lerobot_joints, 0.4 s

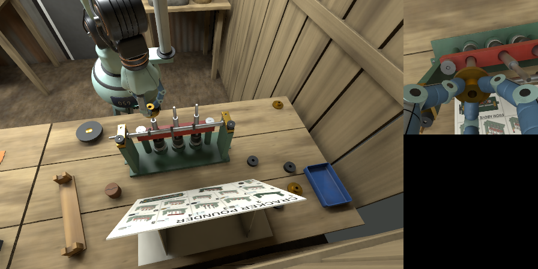R joints -20 0 114 -2 59 -29, 346 132 261, -3 2 -100, 64 77 -1, 18, tips 0 -16 146, 16 9 146, -15 10 145. Torso joints 238. Base. Camera 754 192 685, -55 14 -82, 19 98 4
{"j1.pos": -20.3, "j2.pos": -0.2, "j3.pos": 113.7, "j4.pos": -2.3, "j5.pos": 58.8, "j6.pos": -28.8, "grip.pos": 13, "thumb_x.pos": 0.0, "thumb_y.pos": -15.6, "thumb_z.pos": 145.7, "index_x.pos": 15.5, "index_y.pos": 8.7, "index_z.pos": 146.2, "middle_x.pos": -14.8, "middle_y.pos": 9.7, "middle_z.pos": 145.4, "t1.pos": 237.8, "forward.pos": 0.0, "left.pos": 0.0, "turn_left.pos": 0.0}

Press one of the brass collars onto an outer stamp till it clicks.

{"j1.pos": -20.2, "j2.pos": 0.5, "j3.pos": 114.5, "j4.pos": -2.3, "j5.pos": 57.2, "j6.pos": -28.8, "grip.pos": 2, "thumb_x.pos": 0.0, "thumb_y.pos": 5.2, "thumb_z.pos": 134.0, "index_x.pos": -12.3, "index_y.pos": -6.9, "index_z.pos": 126.6, "middle_x.pos": 12.6, "middle_y.pos": -3.8, "middle_z.pos": 127.4, "t1.pos": 237.8, "forward.pos": 0.1, "left.pos": 0.0, "turn_left.pos": 0.0}
